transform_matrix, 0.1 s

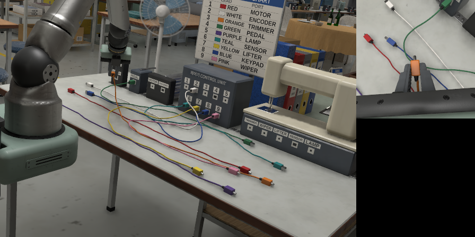R 582 289 932, 31 39 -87, 78 -63 0, 15. Base. Camera -615 -978 1364, 75 58 -32, 64 -76 14
matrix: 0.546 0.776 0.314 0.582 0.671 -0.630 0.391 0.289 0.501 -0.003 -0.865 0.932; gripper: 0.015
base: 0.000 0.000 0.000

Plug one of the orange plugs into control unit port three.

matrix: 0.625 0.691 0.363 0.618 0.600 -0.723 0.344 0.256 0.500 0.003 -0.866 0.940; gripper: 0.000
